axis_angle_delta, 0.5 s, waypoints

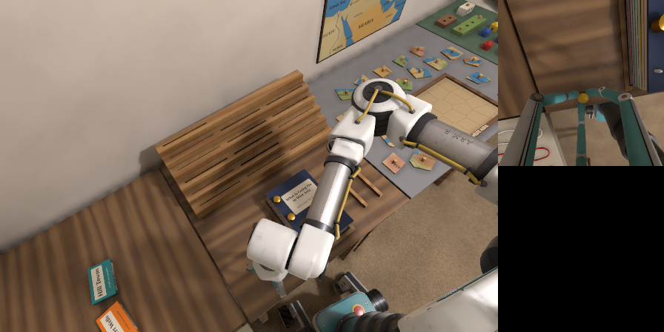R 265 218 813, 0 0 -100, -53 -85 0, 15, tips 0 -10 198, 15 9 199, -12 8 198. Base. Camera 125 276 1607, 52 -15 -84, -41 -91 -9

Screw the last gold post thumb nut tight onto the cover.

position: 3.4 -11.7 4.9; rotation: -0.01 0.00 1.00 37.3; gripper: 0.0; thumb: 0.0 1.4 -0.5; index: -2.3 -1.1 -1.0; middle: 2.0 -1.1 -0.8
base: 0.0 0.0 0.0
